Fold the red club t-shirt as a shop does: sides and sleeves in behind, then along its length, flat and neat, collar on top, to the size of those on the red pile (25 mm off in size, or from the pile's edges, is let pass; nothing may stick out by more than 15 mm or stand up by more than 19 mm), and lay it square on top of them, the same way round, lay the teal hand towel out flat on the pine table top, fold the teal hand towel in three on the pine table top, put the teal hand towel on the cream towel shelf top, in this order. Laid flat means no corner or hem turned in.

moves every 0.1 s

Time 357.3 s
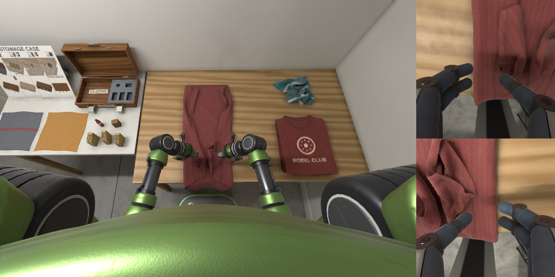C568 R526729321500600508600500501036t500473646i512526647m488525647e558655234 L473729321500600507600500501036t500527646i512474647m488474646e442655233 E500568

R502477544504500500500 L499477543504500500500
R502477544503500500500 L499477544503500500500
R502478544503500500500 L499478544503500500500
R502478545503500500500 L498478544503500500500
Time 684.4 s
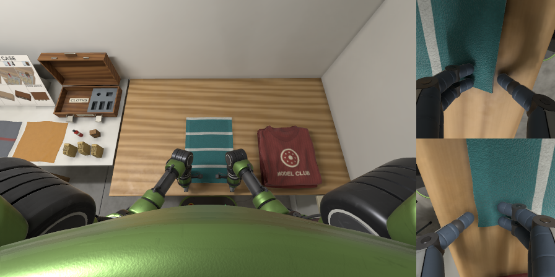C568 R530754295500600507500493600033t500475645i512525647m488525646e560656240 L472754295500600507501507400032t500525645i512476647m488476646e440656240 E500568

R500503502502500500500 L500501502502500500500
R500503504504500500500i500495500 L500501503503500500500t500495500i500505500
R500503504504500500500t500504500i500495500m500495500 L500501503503500500500t500495500i500505500m500505500
R500503505504500500500t500504500i500495500m500495500 L500501504503500500500t500495500i500505500m500505500
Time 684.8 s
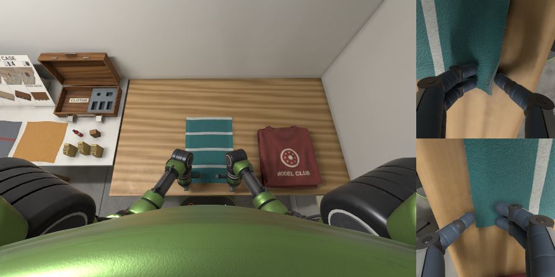C568 R530754295500600509500491600026t500477645i512520647m488520646e560656240 L472754296500600509501509400022t500520645i512481647m488481646e440656240 E500568

R500503505504500500500i500495500m500495500 L500501504504500500500t500495500i500505500m500505500
R500503506505500500500t500504500i500494500m500495500 L500501504t500496500i500505500m500505500
R500503505i500494500m500495500 L500501504503500500500t500496500i500505500m500505500
R500503505504500500500t500504501i500494500m500495500 L500501504503500500500t500496500i500505500m500505500
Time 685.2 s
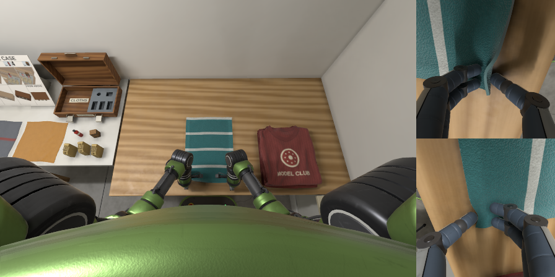C568 R529754297500599512500488599017t500480645i512514647m488514647e561655239 L472754297500599513501513401011t500514645i512486647m488486647e439656239 E500568

R500503504504500500500i500494500m500495500 L500501504503500500500t500496500i500506500m500505500
Rt500503501i500494500m500495500 Lt500496500i500506500m500505500
Rt500504500i500494499m500495500 Lt500496500i500506499m500506499
Rt500505500i500493499m500495500 Lt500495500i500507499m500506499
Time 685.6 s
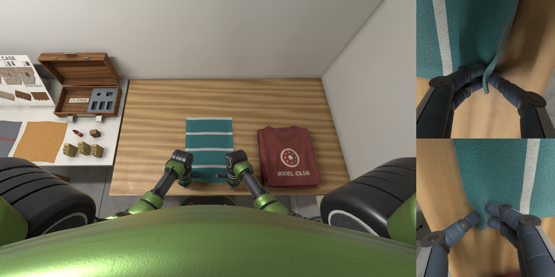C568 R529754298500599515500485599007t500484645i512508647m488509647e561655238 L472754298500599515501515401004t500512646i512491647m488491647e439656239 E500568

Rt500504500i500494499m500495500 Lt500495500i500507499m500506500
Rt500504501i500494500m500495500 Lt500499500i500507499m500505500
Rt500504500m500494499 Li500503499m500507499
Rt500505500i500498499m500494499 L500502500t500492497i500507497m500506497
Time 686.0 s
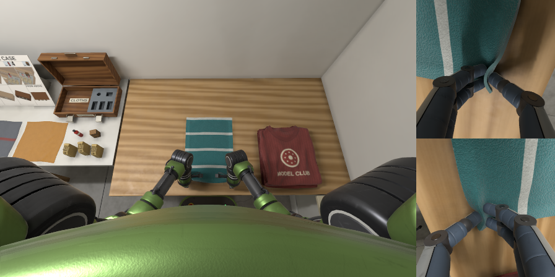C568 R529754298500599516500484599002t500486646i512505648m488505648e561655238 L472754298500599515501515401001t500512646i512493648m488494648e439656239 E500568

Rt500512495i500489495m500490496 Lt500481491i500515493m500514493
Rt500522489i500481490m500482491 Lt500471484i500522488m500521488
Rt500530482i500474485m500475485 Lt500469481i500525486m500524486
Rt500529483m500476486
Li500523487
R501502499 L500500500
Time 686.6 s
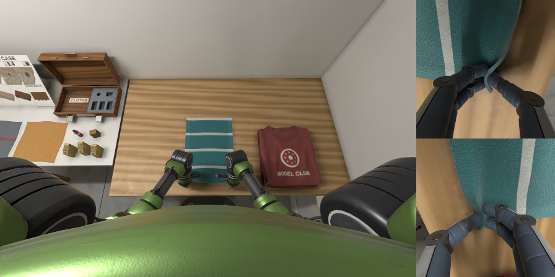C568 R529754298500599516500484599000t500488645i512503647m488504647e561655238 L472754298500599516501516401000t500511646i512495647m488494647e439655238 E500568

R501497500 L500496500
R501491501 L501490502
R500483505 L501482505
R500476509 L501475508t500473483m500520488
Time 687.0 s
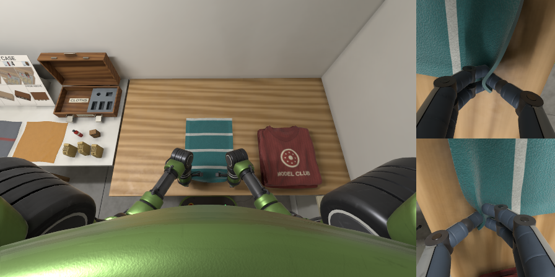C568 R529751299500599516500484599000t500488645i512503647m488504647e561655237 L473750299500599515501515401000t500508645i512496646m488498646e439655237 E500568

R500473513 L500473511501500500500
R500473516 L500474515
R499476519501500500500 L500476519
R500479522502500500500 L500479523501500500500
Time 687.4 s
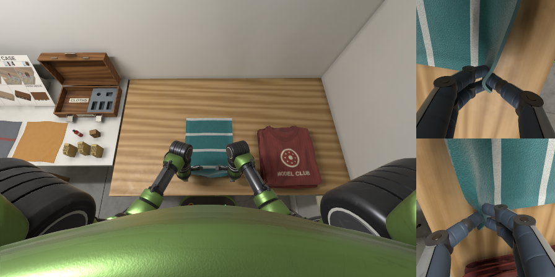C568 R529741305499599516500484599000t500488645i512503647m488504647e561655238 L473741305500599516501516401000t500508645i512496646m488498646e439655238 E500568

R500483526 L500483526
R500486528 L500486528
R500489530 L500489529
R500492529499500499500 L500492530
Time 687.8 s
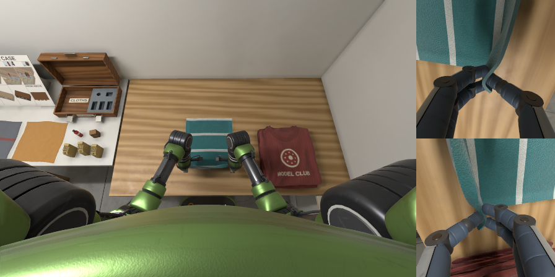C568 R529737315499598517500483598000t500488645i512503647m488504647e558656243 L472736314500599517501517401000t500508645i512496646m488498646e442656243 E500568

R500494525 L500495525499500501500
R500497519499500500500 L500497519
R500498510499500500500 L500498510
R500499503 L500499504500500500500
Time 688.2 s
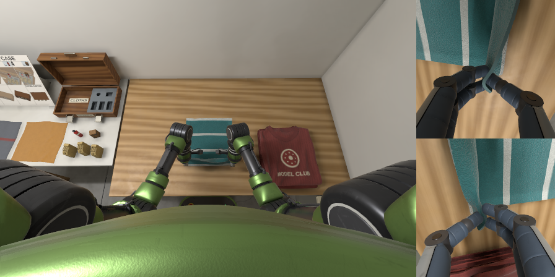C568 R529736321500599516500484599000t500488645i512503647m488504647e555656250 L473735321499599516501516401000t500508645i512496646m488498646e445656250 E500568

hold
hold
hold
hold
hold
